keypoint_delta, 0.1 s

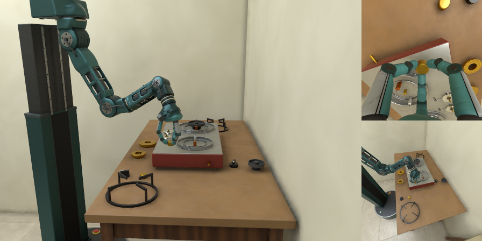R -45 404 1254, 0 100 0, -59 0 81, 23, tips 0 -18 152, 18 10 152, -19 11 152. Base. Camera 527, 0 24 97, 100 1 0

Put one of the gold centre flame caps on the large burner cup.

R519487552492500512508500487t500508496i490495495m510494495 B500500500
